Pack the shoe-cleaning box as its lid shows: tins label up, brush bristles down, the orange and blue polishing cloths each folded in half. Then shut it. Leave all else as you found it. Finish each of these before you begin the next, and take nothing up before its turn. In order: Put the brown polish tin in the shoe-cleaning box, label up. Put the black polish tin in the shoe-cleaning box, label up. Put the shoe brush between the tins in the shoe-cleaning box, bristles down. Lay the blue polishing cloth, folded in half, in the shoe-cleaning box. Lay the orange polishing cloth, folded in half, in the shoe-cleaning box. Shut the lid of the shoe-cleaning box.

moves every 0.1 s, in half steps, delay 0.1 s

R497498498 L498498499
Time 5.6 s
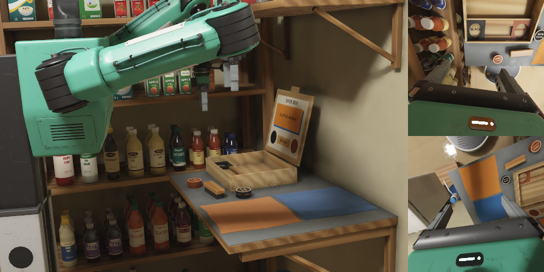C512 R518543605499600499490501600110e513500513 L498575728499600500509500400110e490473647

B500495504
B500483514
R498498495 B500472523
B501471524
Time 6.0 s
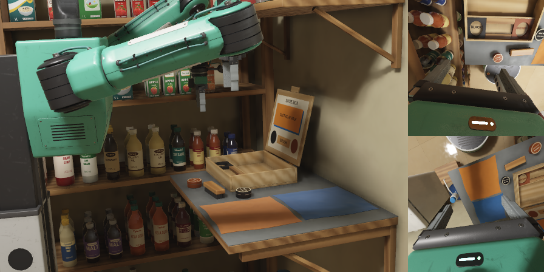C512 R517543605499600499487501599110e515500512 L494575727499600500512500401110e489473645

B500481515
hold
hold
L494506515
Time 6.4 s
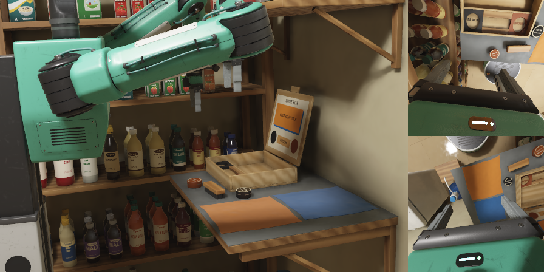C512 R518543599499600500484500599110e519500509 L490574721499600501516501401110e487473641

hold
hold
hold
hold
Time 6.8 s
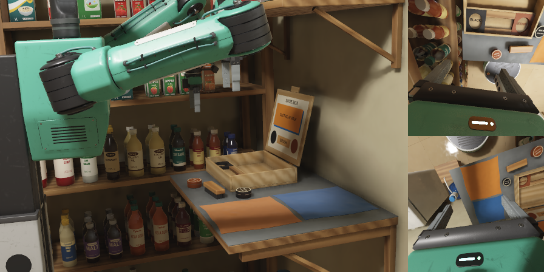C512 R517543602499600499484501599110e519500510 L490575723499600500516500401110e487473642

hold
hold
hold
hold
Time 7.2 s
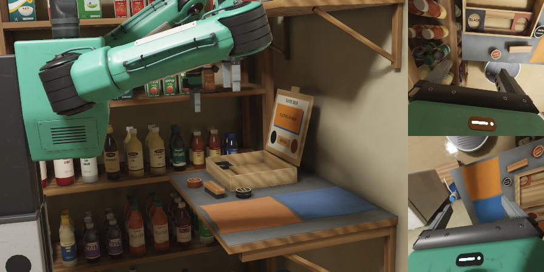C512 R518543602499600499484501599110e519500509 L490575723499600500516500401110e487473641

L497498496
R497500496e503498499 Le507498504
Re503494499 Le508494507
Re503492499 L498500499e509492509
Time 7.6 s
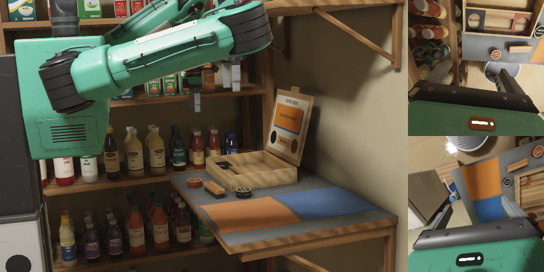C512 R518543601499600499484501599110e519500509 L490574723499600500516500401110e488473642

Re504492500 Le510492510
Re505488498 Le512488511
Re505486498 Le512486511
Re505486498 Le511486513
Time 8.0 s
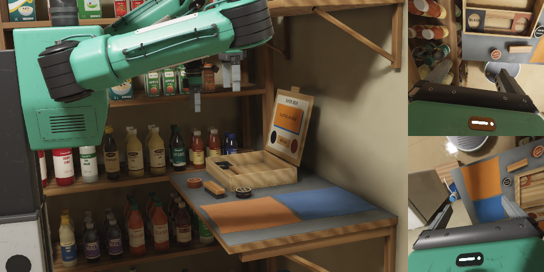C512 R517543601499600499484501599110e520497509 L490575723499600500516500401110e489469644

Re504486500 Le511486513
Re504484500 Le511486513
Re504486500 Le511488513
Re504486500 Le511488513
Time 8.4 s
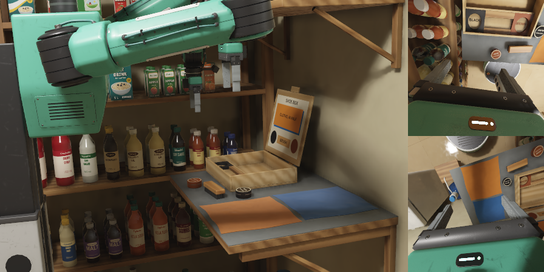C512 R517543601499600499484501599110e521493509 L490575723499600500516500401110e491465647

Re504484500 Le511488513
Re504484500 Le511488513
Re504484500 Le511488513
Re502484501 L498496499e511486513
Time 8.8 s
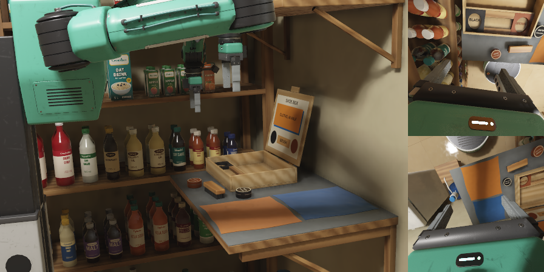C512 R518543601499600499484501599110e522489509 L490575723499600500516500401110e493461650

Re502482501 Le510486515
Re502482501 Le508488514
Re502486501 Le509492509
Re502492501 Le508494507
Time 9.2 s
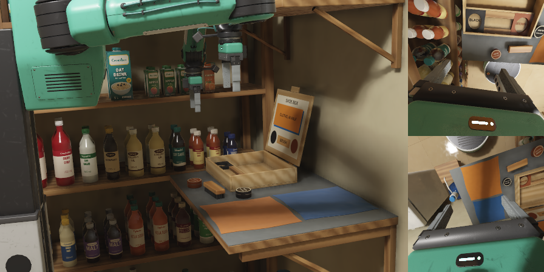C512 R517543601499600499484501599110e522484509 L490575723499600500516500401110e495457653

R499496497 L497496498
Re502496501 Le503498502
hold
hold
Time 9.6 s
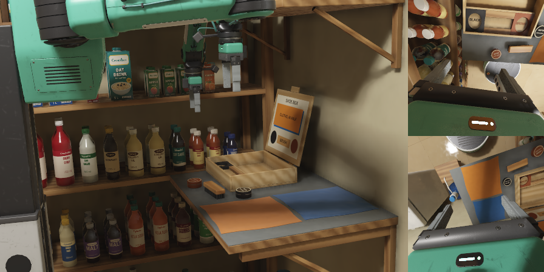C512 R518543601499600499484501599110e522483509 L490575723500600500516500401110e496456655

hold
hold
hold
R499508490501510498460 L491498491502512508468
R502522480501522498460 L483500486506526515500
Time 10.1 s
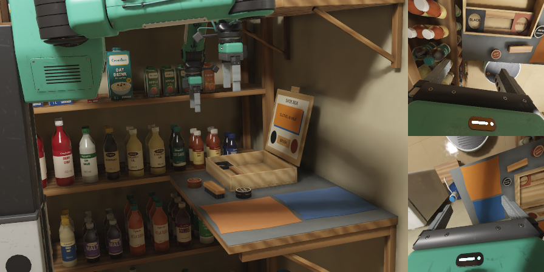C512 R518543601499600499485501599110e522482509 L489575723499600500515500401110e496455655

R505536466500532500460 L475502488509542521500
R508546457500542500467 L468506496512556527500
R507550454502546501500 L470510508513562530500e513538459
R507554451502550501500 L477512521513568530500
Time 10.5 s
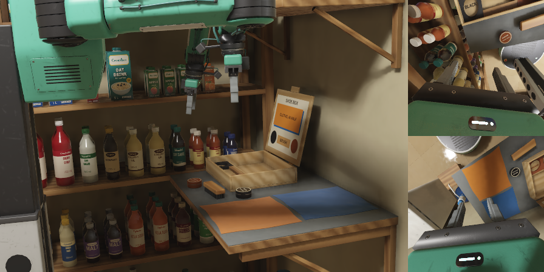C512 R519552594500600500512500599050e522487503 L484576722483598511478507403078e498460646

R507556451500552500500 L490516526509570528500
R506556453500552500500 L504520525508570527500
R505556450500552500500 L520524522508568527500
R505556450500554500500 L532526520508568527500
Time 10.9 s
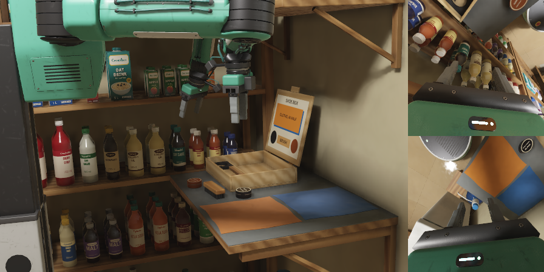C512 R521565583499600500550500587049e519494493 L484581727473591530430502428078e500469640

R504556447500554500500 L544528520509570525500
R504556447500554500500 L553532520510572526500
R503554449500552500500e481526460 L559534522512570527500e502560476
R502552451500552500500e480524461 L566532525513568526500e500564479
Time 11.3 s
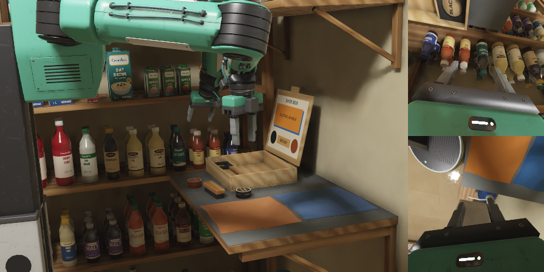C512 R523578572499600500581501559049e515501482 L495588732476583550404487475078e502480634

R500550452500550500500e479526463 L573532529516566525500e496574479
R499546456499546497500 L578530532521566523500
R500538463499538497500 L581526536526568524500
R500524475500526500500 L581522536529566523500
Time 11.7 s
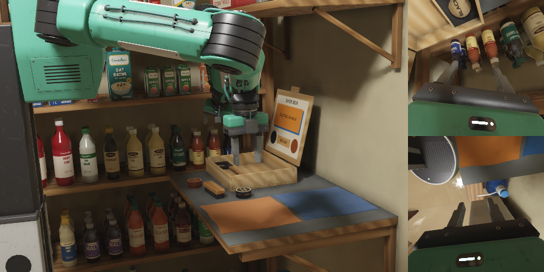C512 R524589562500600500597500525049e511506474 L512596738492571570408468522078e501495629

R498512487500514500500 L579520535529566521500
L575518533531566522500
L568516531534564521500
L560514524533562523500
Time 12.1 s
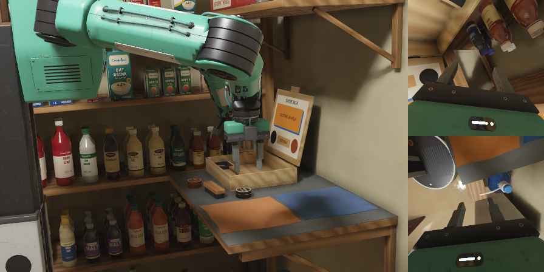C512 R524592559500600500599500516049e509509471 L530601745519555582436444553078e498515627

L548508520534562526500
L535504520537562528500
L520504518539560529500
L509502517538558530500
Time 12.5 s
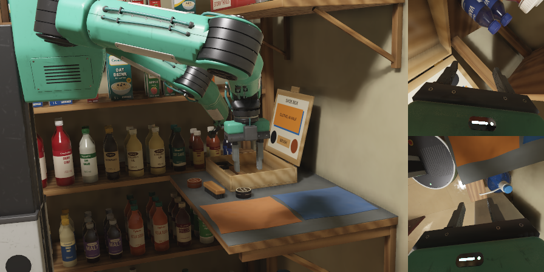C512 R524592559500600500599500516049e509509471 L540604749548541578478420555078e489535627

L499498513537554532500
L490496510539554533500e447570525
L480498503540554536500e444568526
L474500497541552537500e440566526
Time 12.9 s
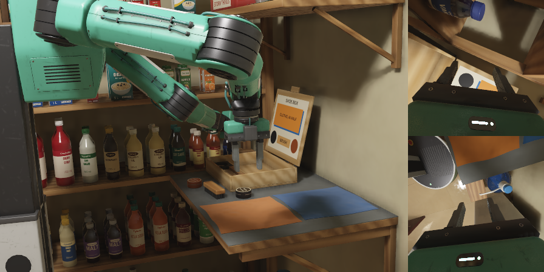C512 R524592559500600500599500516049e509508471 L539605751568536564521407530078e477553631

L467502489541552537500e437562522
L462502481540554536500e434558520
L458506472540554536500e433554518
L454508463540552536500
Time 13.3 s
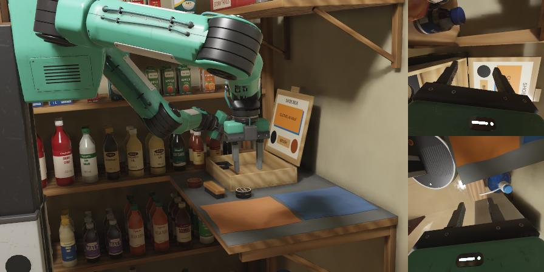C512 R524592559500600500599500517049e509509471 L532606748579541545551415487078e463567635

L449508456538554535500
L447510447536556534500
L443512438536556534500
L440514432535558531500e420534504
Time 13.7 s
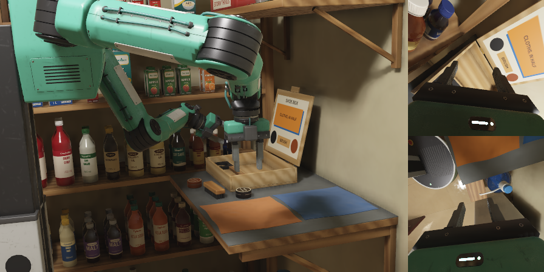C512 R524592559500600500599500516049e509509471 L520609737581554524556441442078e446578636

L435514423533560532500e419528501
L434516417533560532500e417526502
L430518415531562531500e415522501
L428518412528562532500
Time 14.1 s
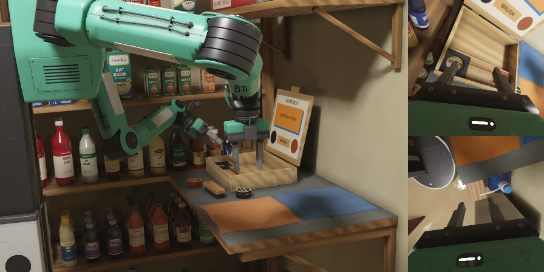C512 R524592559500600500599500516049e509509471 L506613719571570504532473409078e427585635

L425518408525562532500
L423522404524562532500
L419522402523562533500e412504497
L414522399522564535500e414498498
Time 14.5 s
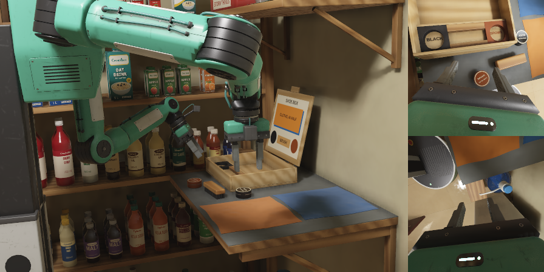C512 R524592559500600500599500516049e509509471 L489618698549587489489494401078e406588635

R498498499 L411522397522564535500e410494498
L411520400523560533500e410490500
L415518407523556533500e415486501
L421516412524552532500e424482501
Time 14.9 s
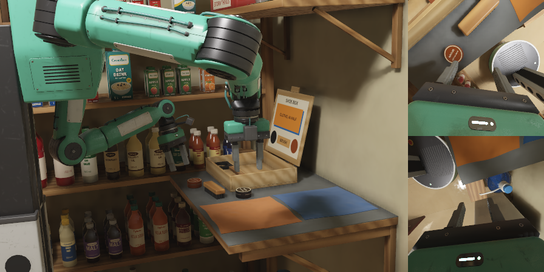C512 R524592559500600500599500517049e509509471 L470622675518598489444501417078e385587633

L438512431520540522500e442484502
L455508450515528515500
L477504476507516508500
L494500494
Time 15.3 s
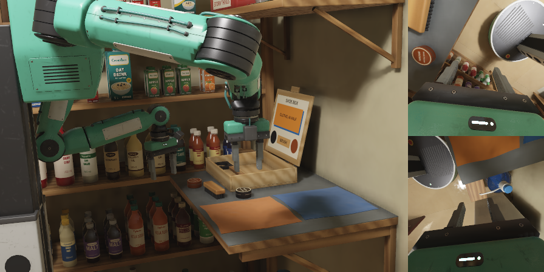C512 R524592559500600500599500517049e509509471 L457625661500600500423500436078e371583633

L500498500500500500500
hold
hold
hold
